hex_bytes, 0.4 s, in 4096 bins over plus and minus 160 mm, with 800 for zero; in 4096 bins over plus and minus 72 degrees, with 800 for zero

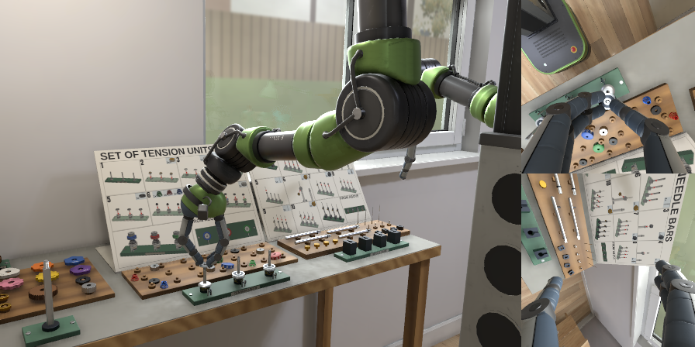R 358 167 1231, -28 72 64, -40 -69 60, 126, tips 0 -75 146, 12 74 147, -12 74 147. L -108 340 868, 1 100 -2, -100 1 -1, 5, tips 0 10 145, 12 -13 146, -12 -11 147. Base. Camera 423, 0 19 98, 100 -2 0

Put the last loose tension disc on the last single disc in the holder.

8008008008008008000008008008008008008008008008007F681083C881811804FFF800800800800800800800800800800800800
